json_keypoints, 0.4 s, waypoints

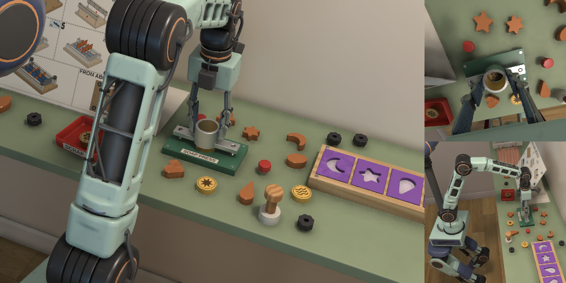R 513 87 1000, 0 0 -100, 19 -98 0, 53. Camera -412 -400 1794, 70 36 -62, 51 -85 9
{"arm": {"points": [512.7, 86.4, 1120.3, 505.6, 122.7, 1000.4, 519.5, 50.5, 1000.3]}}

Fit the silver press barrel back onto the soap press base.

{"arm": {"points": [511.7, 86.2, 1111.3, 505.5, 117.8, 991.3, 517.7, 54.9, 991.2]}}
